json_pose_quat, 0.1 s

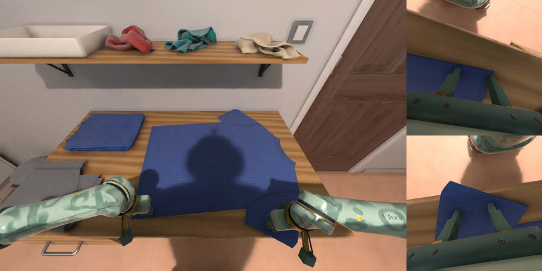R 303 -250 775, 11 0 -99, -8 100 -1, 54. L 342 218 775, 14 1 -99, -8 100 0, 55. Base. Head 0 45. Camera 164 0 1332, 71 0 -70, 0 -100 0
{"right": {"position": [0.303, -0.250, 0.775], "rotation": [0.057, -0.041, 0.998, -0.001], "gripper": 0.054}, "left": {"position": [0.342, 0.218, 0.775], "rotation": [0.071, -0.041, 0.997, 0.004], "gripper": 0.055}, "base": [0.000, 0.000, 0.000], "head": [-0.001, 0.782]}

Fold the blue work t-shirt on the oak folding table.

{"right": {"position": [0.304, -0.248, 0.774], "rotation": [0.053, -0.041, 0.998, 0.000], "gripper": 0.044}, "left": {"position": [0.342, 0.215, 0.772], "rotation": [0.071, -0.041, 0.997, 0.000], "gripper": 0.045}}
